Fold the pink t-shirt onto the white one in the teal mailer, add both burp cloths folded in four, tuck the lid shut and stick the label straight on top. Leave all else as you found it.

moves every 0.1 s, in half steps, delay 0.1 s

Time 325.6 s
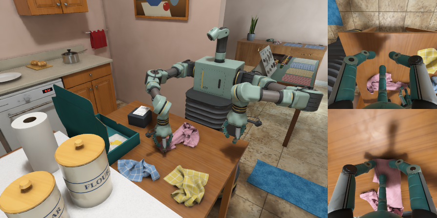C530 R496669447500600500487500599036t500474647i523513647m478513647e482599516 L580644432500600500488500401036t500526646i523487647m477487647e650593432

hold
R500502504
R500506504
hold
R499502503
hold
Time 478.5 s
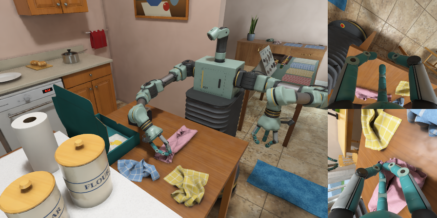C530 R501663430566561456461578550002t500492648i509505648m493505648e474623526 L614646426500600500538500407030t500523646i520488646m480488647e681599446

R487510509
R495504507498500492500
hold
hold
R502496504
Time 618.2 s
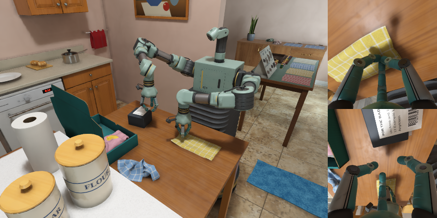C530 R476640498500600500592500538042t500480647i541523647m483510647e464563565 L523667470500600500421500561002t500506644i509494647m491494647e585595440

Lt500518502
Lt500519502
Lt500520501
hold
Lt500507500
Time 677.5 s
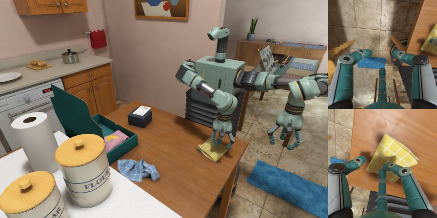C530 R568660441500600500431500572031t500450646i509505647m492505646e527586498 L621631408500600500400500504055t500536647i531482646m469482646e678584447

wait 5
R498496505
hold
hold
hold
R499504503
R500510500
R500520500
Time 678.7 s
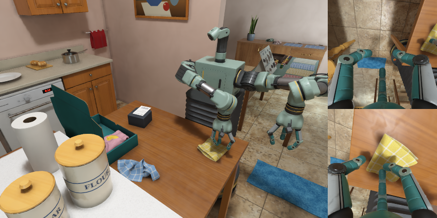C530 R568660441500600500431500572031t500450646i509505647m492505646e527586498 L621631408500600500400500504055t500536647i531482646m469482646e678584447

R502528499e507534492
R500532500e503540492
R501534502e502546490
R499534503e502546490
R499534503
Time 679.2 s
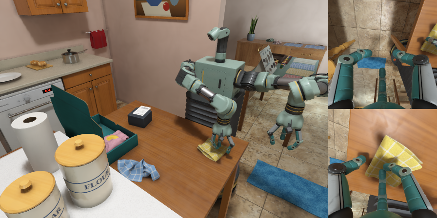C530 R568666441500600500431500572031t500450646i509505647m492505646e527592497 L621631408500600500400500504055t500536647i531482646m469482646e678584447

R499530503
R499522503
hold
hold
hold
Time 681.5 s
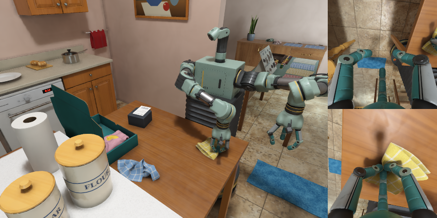C530 R568671441500600500431500572003t500493645i509507647m492507647e526596496 L621631408500600500400500504055t500536647i531482646m469482646e678584447

R496472506
R498476505
R498480505
hold
hold
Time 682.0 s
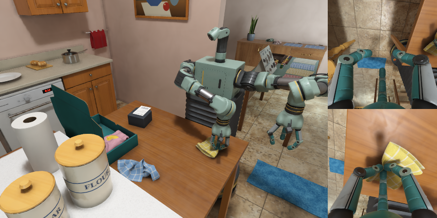C530 R567666441500600500431500572003t500493645i509507647m492507647e525593497 L621631408500600500400500504055t500536647i531482646m469482646e678584447

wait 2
R498490505
R496484509
R491474513
R486466516
R482460518
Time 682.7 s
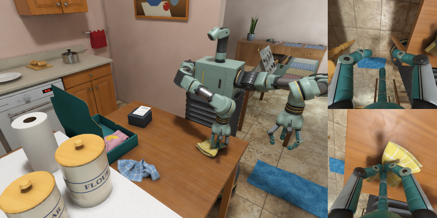C530 R567664442500600500431500572003t500493645i509507647m492507647e524592497 L621631408500600500400500504055t500536647i531482646m469482646e678584447

R481460521
R482462522
R480462523
R480464523
R479464524
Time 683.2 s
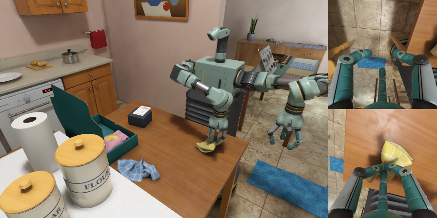C530 R563657445500600499431500572003t500493645i509507647m492507647e519586500 L621631408500600500400500504055t500536647i531482646m469482646e678584447

R477466525
R475468526
R473468527
R475470526
R479474524
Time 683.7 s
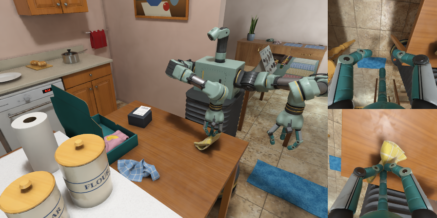C530 R558651450500600499431500572003t500493645i509507647m492507647e512580503 L621631408500600500400500504055t500536647i531482646m469482646e678584447

R483480520
R489488514
hold
hold
hold
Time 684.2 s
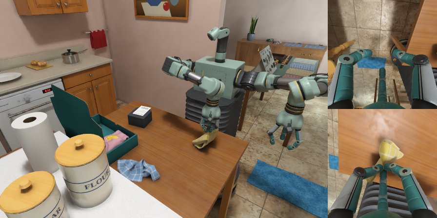C530 R555647453500600500431500572003t500493645i509507647m492507647e508577506 L621631408500600500400500504055t500536647i531482646m469482646e679584447

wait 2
R497480504
R493462508500502500500
R486436512500504500500
R479420517500508500500
R468412521500508500500
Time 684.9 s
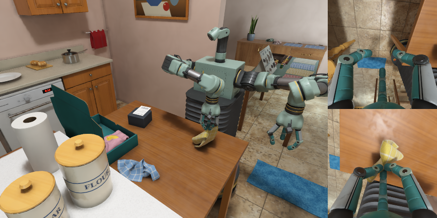C530 R554643454500600500431500573003t500493645i509507647m492507647e508574507 L621631407500600500400500504055t500536647i531482646m469482646e679584447

R458410523500510500500
R444420526500516500500
R430432530498522501500e456466542
R420446533497524504500e448476544
R414456534497524504500e445480547
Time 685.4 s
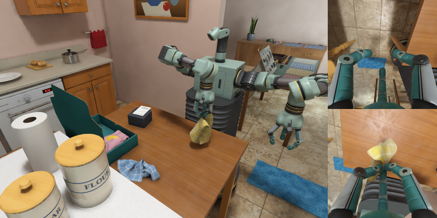C530 R545626458500600499438500579003t500493645i509507647m492507647e502564515 L621631408500600500400500504055t500536647i531482646m469482646e679584447

R410462534497522504500
R407468533498522501500
R407472533498522501500
R405476534498522501500
R405480534497520504500
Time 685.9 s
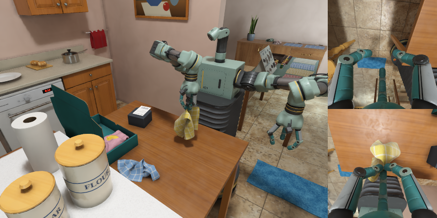C530 R527619464498600498452501588003t500493645i509507647m492507647e490560526 L621631408500600500400500504055t500536647i531482646m469482646e679584447

R405482534497520504500
R405488534497522504500
R403490535496526502500
R403492535496528502500
R403492535496528502500
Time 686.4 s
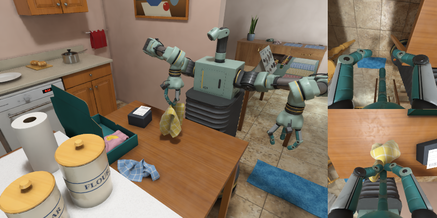C530 R507616471496600496466502594003t500493645i509507647m492507647e480559537 L621631408500600500400500504055t500536647i531482646m469482646e679584448

R403494535496528502500
R403494535495528503500
R403496535495528503500
R403496535495528503500
R403496533496530502500
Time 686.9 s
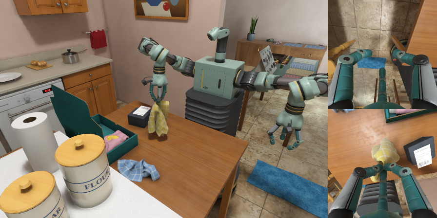C530 R488615477494600494486505599003t500493645i509507647m492507647e472560549 L621631408500600500400500504055t500536647i531482646m469482646e679584448

R403496533496530502500
R404496532496528502500
R403496533495528503500
R403496533495528503500
R403496533495528503500
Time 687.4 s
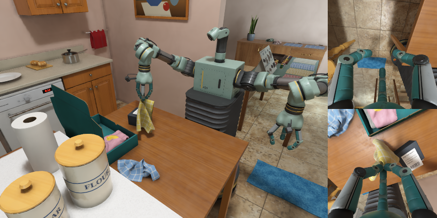C530 R468615483491599493506508599003t500493645i509507647m492507647e467562558 L621631408500600500400500504055t500536647i531482646m469482646e679584448

R403498530495528503500
R403498530495528503500
R403500529493528504500
R403500529493528504500
R401502530491528504500
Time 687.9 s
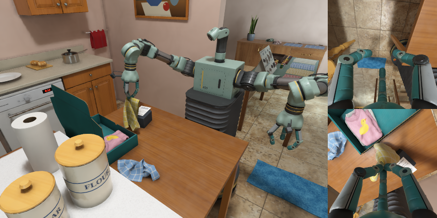C530 R448615489488599491526512596003t500493645i509507647m492507647e463565565 L621631408500600500400500504055t500536647i531482646m469482646e679584448

R403504529491528504500
R402506527491528504500
R402508522493528504500
R403512520493528504500
R404516514491528504500
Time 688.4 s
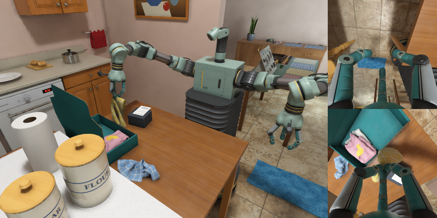C530 R427616494484598488544518588003t500493645i509507647m492507647e460568568 L621631408500600500400500504055t500536647i531482646m469482646e679584448

R410528507488526508500
R418538501487524511500
R435544495487518511500
R453540495491512509500
R473526496494506505500
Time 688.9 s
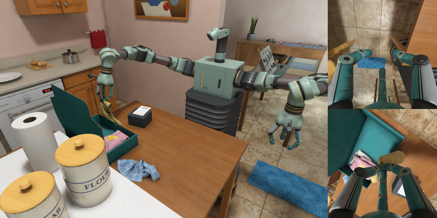C530 R409622495477596484558526577003t500493645i509507647m492507647e458575565 L621631408500600500400500504055t500536647i531482646m469482646e679584448

hold
hold
hold
hold
hold
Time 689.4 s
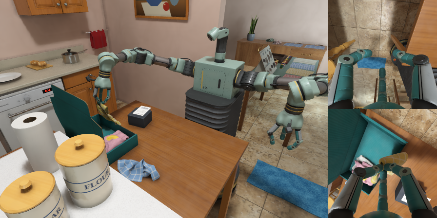C530 R405626494474595482559530575003t500493645i509507647m492507647e457578565 L621631408500600500400500504055t500536647i531482646m469482646e679584448

hold
R504500503
hold
hold
hold
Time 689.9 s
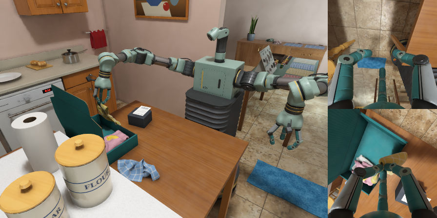C530 R406626494474595482559530575003t500493645i509507647m492507647e457578565 L621631408500600500400500504055t500536647i531482646m469482646e679584448

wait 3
R506480508
R513460516499500498500
R526432525
R539412529500500496500
R554402522499500494500
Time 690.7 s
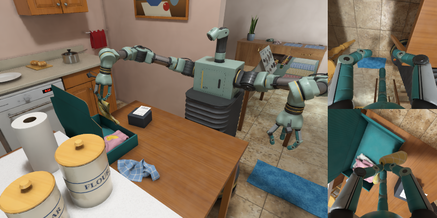C530 R408620496475595482559530575003t500493645i509507647m492507647e458575567 L621631408500600500400500504055t500536647i531482646m469482646e679584448

R564402511499500494500
R573408495499500494500
R582416486499498494500
R590428479498498492500
R597440476498498492500
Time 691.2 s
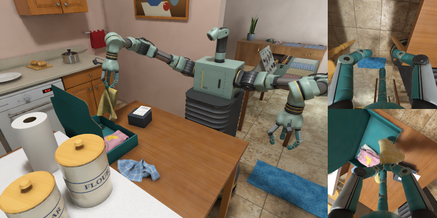C530 R422601496479596481560528575003t500493645i509507647m492507647e462564570 L621631408500600500400500504055t500536647i531482646m469482646e679584448

R604460470501500493500
R609478468503500492500
R612490464504500491500
R611496462504500491500
R611498462504500491500
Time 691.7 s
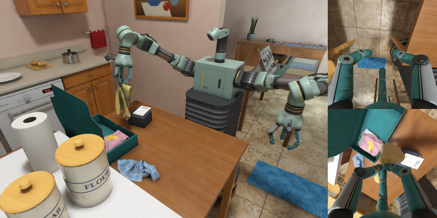C530 R443595489484597482561524575003t500493645i509507647m492507647e467558567 L621631408500600500400500504055t500536647i531482646m469482646e679584448

R611498462504500491500
R614498463504500491500
R614498463504498491500
R612498464504498491500
R612498464504500491500
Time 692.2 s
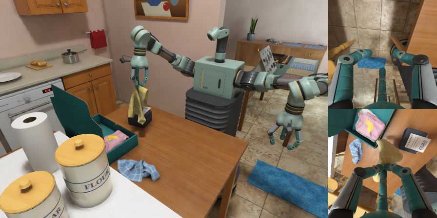C530 R467595481490598486562518576003t500493645i509507647m492507647e471555559 L621631408500600500400500504055t500536647i531482646m469482646e679584448

R610498465505500493500
R612500464508500494500
R613504466508500494500
R614508468508500494500
R613514470510500493500
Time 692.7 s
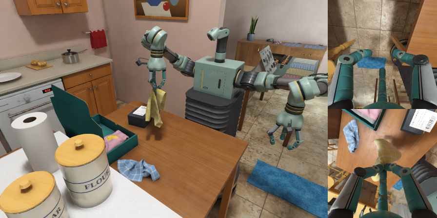C530 R490595473494599490563511577003t500493645i509507647m492507647e479552548 L621631408500600500400500504055t500536647i531482646m469482646e679584448

R612516473510500493500
R612520473510500493500
R610520474509500496500
R595518479509500496500
R573514486
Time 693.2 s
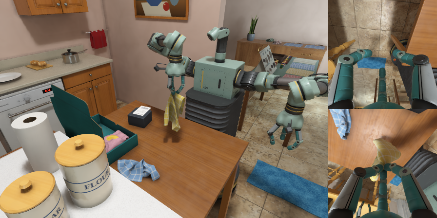C530 R513599466498600498563503577003t500493645i509507647m492507647e488552535 L621631408500600500400500504055t500536647i531482646m469482646e679584448

R546508493
R521504498501500497500
hold
R500498504
hold
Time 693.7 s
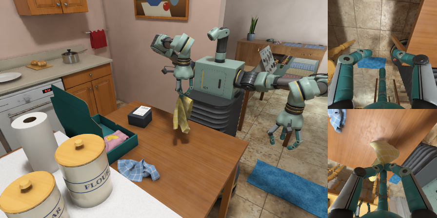C530 R520601464500600500563500577003t500494645i509507647m492507647e493553529 L621631408500600500400500504055t500536647i531482646m469482646e679584447

hold
hold
hold
hold
R497498504
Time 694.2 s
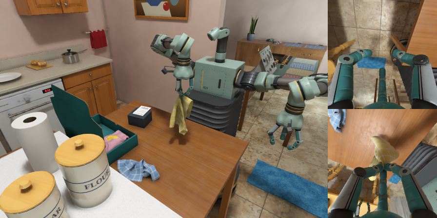C530 R520601465500600500563500577003t500494645i509507647m492507647e493553529 L621631408500600500400500504055t500536647i531482646m469482646e679584448

hold
hold
hold
hold
hold
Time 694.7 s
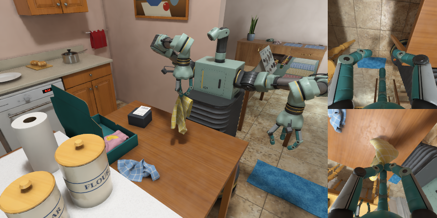C530 R520601464500600500563500577003t500494645i509507647m492507647e493553529 L621631408500600500400500504055t500536647i531482646m469482646e679584447

R500496504
hold
hold
hold
hold
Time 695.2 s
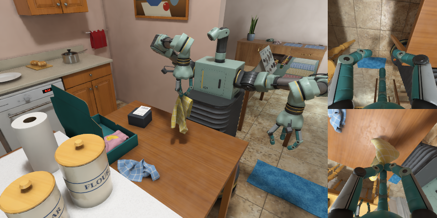C530 R520601465500600500563500577003t500494645i509507647m492507647e493553529 L621631408500600500400500504055t500536647i531482646m469482646e679584447

hold
hold
hold
hold
hold
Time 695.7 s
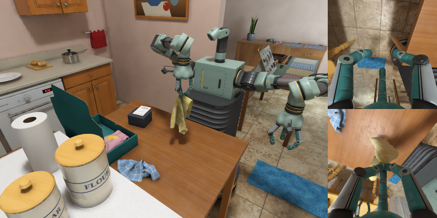C530 R520601465500600500563500577003t500494645i509507647m492507647e493553529 L621631408500600500400500504055t500536647i531482646m469482646e679584448

hold
hold
hold
hold
hold
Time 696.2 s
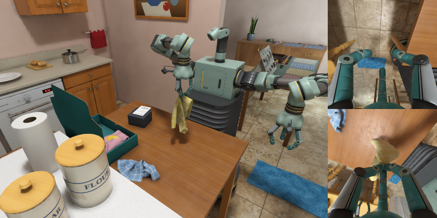C530 R520601465500600500563500577003t500494645i509507647m492507647e493553529 L621631408500600500400500504055t500536647i531482646m469482646e679584448

R512498496
R525500487496500497500
R546500477495500494500
R562502467493500490500
R572504461492500488500
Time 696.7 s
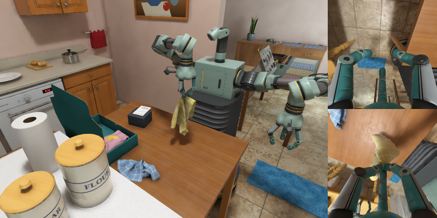C530 R525601462502600498563500577003t500494645i509507647m492507647e495554528 L621631408500600500400500504055t500536647i531482646m469482646e679584448

R576508460490500489500
R576510460489500487500
R575512462489500487500
R575514462489500487500 L499496503
R575518462489500487500
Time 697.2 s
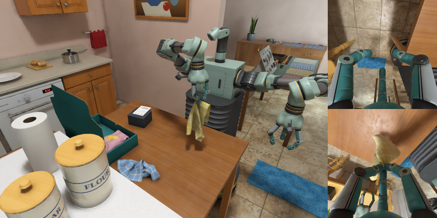C530 R540603453510599492563500577003t500494645i509507647m492507647e501558520 L621631408500600500400500504055t500536647i531482646m469482646e679584448

R574526465492500488500
R571534467492500488500
R564546472492500488500
R552556478490500489500
R523562497
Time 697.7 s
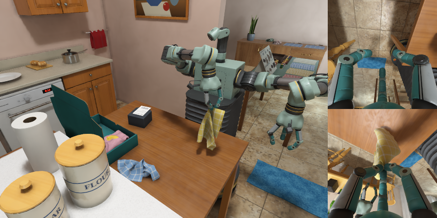C530 R555610445518597486563499578003t500494645i509507647m492507647e507564512 L621631407500600500400500504055t500536647i531482646m469482646e678584447

R493564517
R466562535
R453558544
R448556548
R446554549
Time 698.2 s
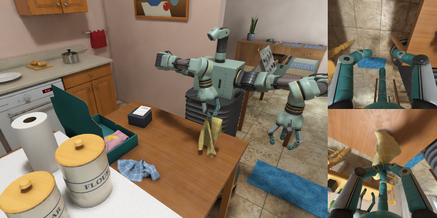C530 R552623448520597484563500578003t500494645i509507647m492507647e498573513 L621631407500600500400500504055t500536647i531482646m469482646e678584447

R445554547
R444552548
R442550549
R440548550
R440548550
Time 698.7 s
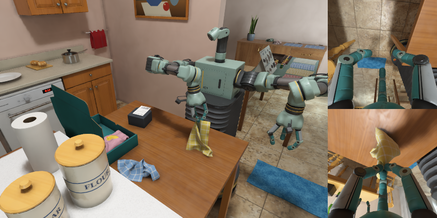C530 R541635458520597484563500578003t500494645i509507647m492507647e484579520 L621631407500600500400500504055t500536647i531482646m469482646e678584447

R442550549
R443552547499500498500
R443552547
R443554547498500496500
R443552547498500496500
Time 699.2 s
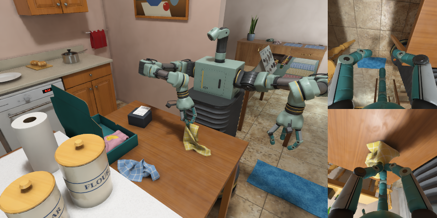C530 R529646467521596483563500578003t500494645i509507647m492507647e472587530 L621631407500600500400500504055t500536647i531482646m469482646e679584447

R443554547497500495500
R443552547
R441552547497500495500
R441550547
R439548548496500496500
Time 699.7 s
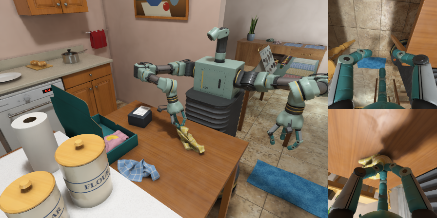C530 R517657476524595482563499578003t500494645i509507647m492507647e462596542 L621631407500600500400500504055t500536647i531482646m469482646e679584447

R439544548496500496500
R445536543
R457528535496500497500
R475516521
hold
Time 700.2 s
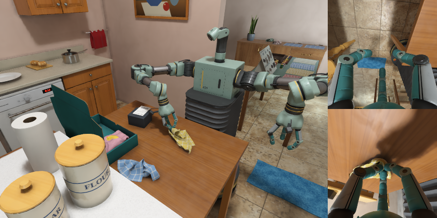C530 R506665484527594479563499578003t500494645i509507647m492507647e455603556 L621631408500600500400500504055t500536647i531482646m469482646e679584448

R496500504500500500500
R499498503
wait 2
Rt500488499i509503499m491503499
hold
Rt500486501i508504499m491503499
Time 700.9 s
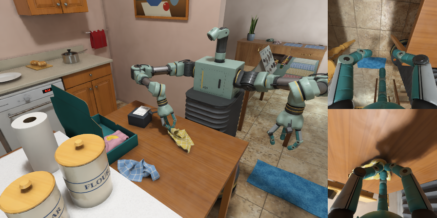C530 R506666485527594479563499578005t500493644i510507647m491507646e454604558 L621631407500600500400500504055t500536647i531482646m469482646e679584447

Rt500481502i510506500m489505500
Rt500482502i511506500m488506501
Ri512507501m488507501
Rm491505501
hold
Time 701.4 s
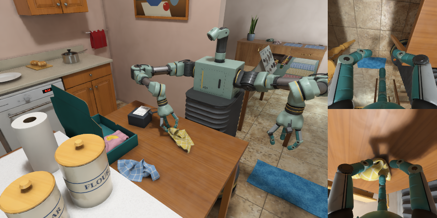C530 R506666485527594479563499578047t500466647i526515646m474515646e454604558 L621631407500600500400500504055t500536647i531482646m469482646e679584447

hold
hold
R496482506 L483498511500496500500t500496500i497502500m503502500
R491466509501500502500 L462500522500490500500t500488500i490506500m510506500
R487448513504502503500 L433504536500480500500t500488500i490506500
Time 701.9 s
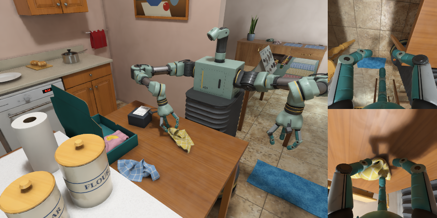C530 R505665485527594479563499578055t500464647i530518647m469518647e454603558 L620631408500600500400500503052t500534647i529483646m470483646e678584447

R483440515505502506500 L411508547500474500500t500497499i496502499m504502499
R482442518505502506500 L400512555500474500500t500487495i484509493m516509493
R484450517505502506500 L395514559500476500500t500497499i496502499m503502499e435484468
R486460516505504506500 L397518563498478501500t500488496i486508494m513508494e428484469
R487466515504504504500 L398520564499478503500t500504503i505497504m495497504
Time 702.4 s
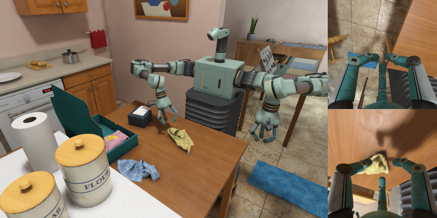C530 R502654488523596482564499577055t500464647i530518647m469518647e454596560 L602634417501600500401501487020t500519644i515491644m484491643e669581442

R487472515504504504500 L399522566501478502500t500497499i496502499m504502499
R490474516506504504500 L399524566501478502500t500507503i508495504m493496504
R489476514505504506500 L399526566501478502500
R487476515505504506500 L402528567501478502500
R488476517505502506500 L402528567501478502500
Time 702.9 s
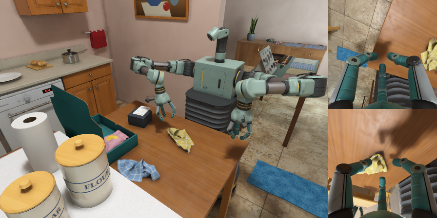C530 R499649491519597485567499575055t500464647i530518647m469518647e455591562 L581639430500600500404500472027t500522646i518489646m482490646e653580436

R487474518504502504500 L401528565500478500500
R485474519507504505500 L401528565500480500500
R483474520508508507500 L401530565500480500500
R481472521509508509500 L400530564499480503500
R482472522507508510500 L402532563499480503500
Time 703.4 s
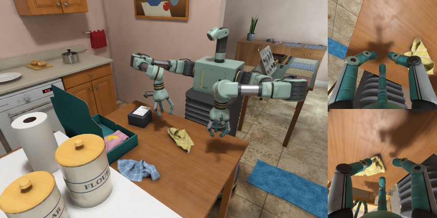C530 R496644494514598489569498572055t500464647i530518647m469518647e455586563 L561645444501600500409501458030t500523647i520488646m480489646e632581432

R479472524507508510500 L403534562499478503500
R476472528509510509500 L406540563501478502500
R471470532511512513500 L415548558501480502500e396528512
R471470535512514514500 L427554550500482500500e408534513
R474472533512514514500 L445552539500488500500
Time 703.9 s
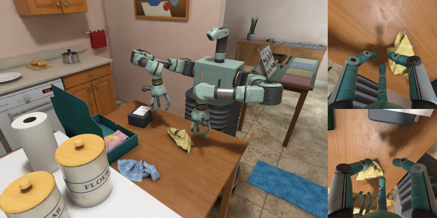C530 R491639500507600494574499567055t500464647i530518647m469518647e456581566 L541654456500600500417500445030t500523647i520488646m480489646e609586433

R481478530511512513500 L463546530500492500500
R489484519 L479528517
R496492511504504504500 L493514508
L499502503499498503500
hold
